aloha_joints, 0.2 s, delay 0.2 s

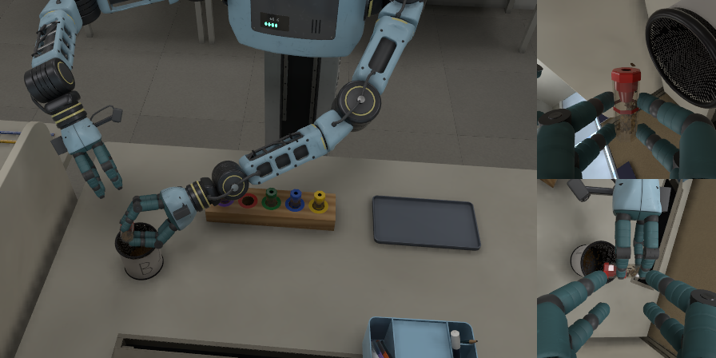R joints 76 69 -73 92 106 -60 -18, 576 -286 230, 40 50 -77, 68 40 61, 36, tips 19 -26 131, 19 26 131, -19 26 131, -19 -26 131. L joints 60 -9 -80 46 31 -2 -3, 624 -235 156, 58 -79 -22, 31 46 -83, 17, tips 18 16 129, 19 -17 131, -19 -17 130, -19 16 130. Torso joints 668. Base. Camera 1200 158 1052, -64 -13 -75, -20 98 0
[1.050, -0.151, -1.401, 0.797, 0.539, -0.038, -0.060, 0.15, 0.018, 0.016, 0.129, 0.019, -0.017, 0.131, -0.019, -0.017, 0.130, -0.019, 0.016, 0.130, 1.327, 1.198, -1.276, 1.598, 1.856, -1.046, -0.320, 0.33, 0.019, -0.026, 0.131, 0.019, 0.026, 0.131, -0.019, 0.026, 0.131, -0.019, -0.026, 0.131, 0.668, 0.000, 0.000, 0.000]

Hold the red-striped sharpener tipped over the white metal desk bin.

[1.053, -0.151, -1.414, 0.802, 0.201, -0.041, -0.361, 0.02, 0.018, -0.017, 0.109, 0.019, 0.030, 0.092, -0.019, 0.029, 0.093, -0.019, -0.031, 0.091, 1.292, 1.163, -1.264, 1.492, 1.902, -1.015, -0.373, 0.32, 0.019, -0.027, 0.131, 0.019, 0.025, 0.131, -0.019, 0.025, 0.131, -0.019, -0.026, 0.131, 0.668, 0.000, 0.000, 0.000]
